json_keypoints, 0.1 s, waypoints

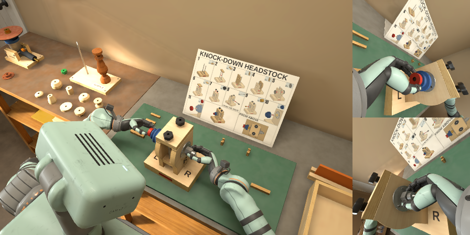R 461 -13 146, -12 99 7, 90 13 -41, 24, tips 13 20 105, 21 56 105, 6 57 106. L 469 165 146, -22 -97 8, -88 23 42, 29, tips 12 -17 104, 21 -58 106, 6 -58 106. Base. Camera -18 -257 908, 58 36 -74, 50 -87 -3
{"right": {"points": [474.5, -132.1, 137.1, 441.0, -16.2, 154.7, 480.3, -10.3, 136.7], "thumb": [13.0, 20.0, 104.5], "index": [20.9, 55.7, 104.9], "middle": [5.8, 56.9, 105.5]}, "left": {"points": [495.7, 281.8, 136.2, 448.2, 170.8, 156.2, 490.7, 159.5, 135.6], "thumb": [11.6, -17.1, 104.5], "index": [20.6, -58.4, 105.9], "middle": [5.5, -58.3, 105.5]}, "base": [0.0, 0.0, 0.000]}

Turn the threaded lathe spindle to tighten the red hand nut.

{"right": {"points": [475.2, -131.7, 148.9, 429.9, -16.7, 142.7, 489.3, -8.8, 148.8], "thumb": [12.2, 11.0, 104.6], "index": [20.9, 65.2, 105.0], "middle": [5.8, 67.4, 105.6]}, "left": {"points": [486.6, 281.6, 126.8, 452.9, 171.6, 173.9, 484.7, 157.5, 118.5], "thumb": [12.3, -9.0, 104.5], "index": [20.1, -70.6, 105.0], "middle": [5.6, -70.0, 104.7]}, "base": [-0.1, 0.2, 0.000]}
